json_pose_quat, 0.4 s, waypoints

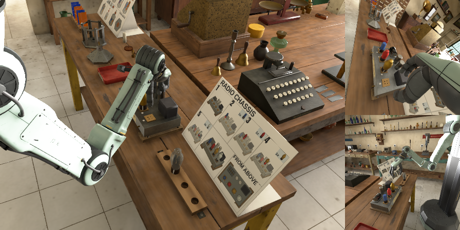R 644 6 1014, 1 0 -100, 97 26 0, 60, tips 20 17 148, 31 96 150, 8 96 149, -13 48 79. Base. Camera -117 -428 1683, 69 32 -65, 47 -88 7
{"arm": {"position": [0.644, 0.006, 1.014], "rotation": [0.003, 0.610, 0.793, 0.001], "gripper": 0.060, "thumb": [0.020, 0.017, 0.148], "index": [0.031, 0.096, 0.150], "middle": [0.008, 0.096, 0.149], "ring": [-0.013, 0.048, 0.079]}, "base": [0.000, 0.000, 0.000]}

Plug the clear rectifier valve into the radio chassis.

{"arm": {"position": [0.548, -0.126, 1.011], "rotation": [-0.002, 0.688, 0.726, -0.001], "thumb": [0.020, 0.016, 0.148]}}
